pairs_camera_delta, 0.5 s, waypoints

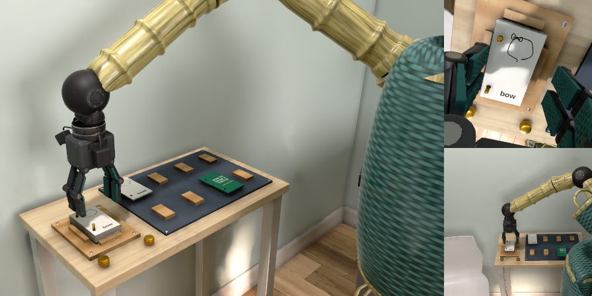R -265 107 935, -4 92 40, 70 -26 67, 70. Camera 551, 3 -92 -40

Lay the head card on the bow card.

position x=+39 y=-44 z=+138 rotation rx=+0.1 ry=-1.8 rz=-0.9
